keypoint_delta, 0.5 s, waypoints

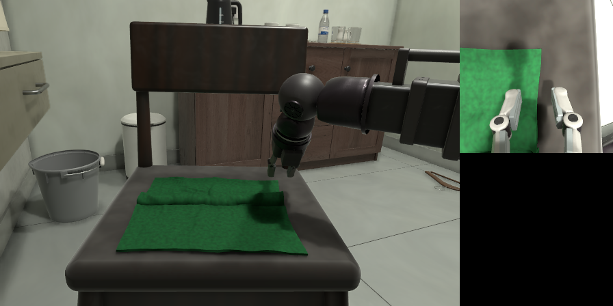R 112 237 589, -2 86 52, 100 0 3, 28. Camera 755, 1 32 95, 100 -3 0

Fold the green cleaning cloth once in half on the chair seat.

R500513500500500500500500500
